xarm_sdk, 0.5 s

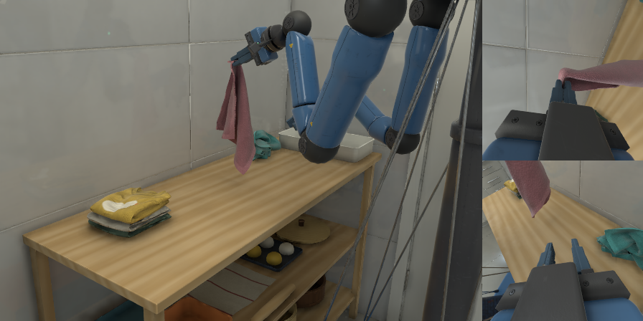R 484 -235 166, 48 70 -53, 82 -57 0, 35. L 548 15 393, 88 -5 -47, -47 0 -88, 5. Base. Camera -243 1119 526, 54 -78 -31, -82 -58 2
right.set_servo_cartesian([484.2, -234.9, 165.9, -180.0, -57.8, 55.3])
right.set_gripper_position(319)
left.set_servo_cartesian([548.0, 15.5, 393.0, -118.0, -1.3, -92.7])
left.set_gripper_position(48)
base.move(0.0, 0.0, 0.0)

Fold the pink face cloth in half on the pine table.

left.set_servo_cartesian([548.0, 15.4, 393.1, -117.9, -1.3, -92.7])
left.set_gripper_position(62)
base.move(0.0, 0.1, 0.0)
